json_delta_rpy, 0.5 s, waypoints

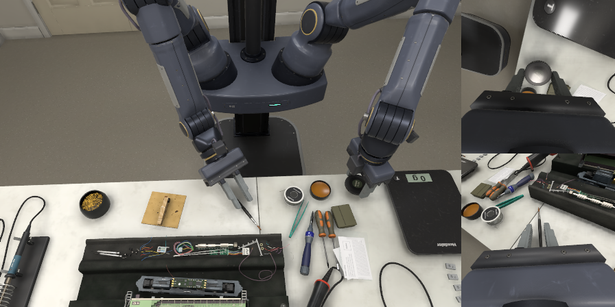R 535 -54 32, 67 46 -58, 57 -82 0, 24. L 501 235 41, 0 0 -100, 97 25 0, 56. Camera 905 -49 747, -58 -4 -81, 1 100 -5

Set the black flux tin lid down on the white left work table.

{"right": {"position": {"x": 0.7, "y": -0.6, "z": -0.7}}, "left": {"position": {"x": 0.0, "y": 0.6, "z": -11.7}, "rotation": {"roll": 0.1, "pitch": 0.0, "yaw": 0.0}, "grip": 0.42}}
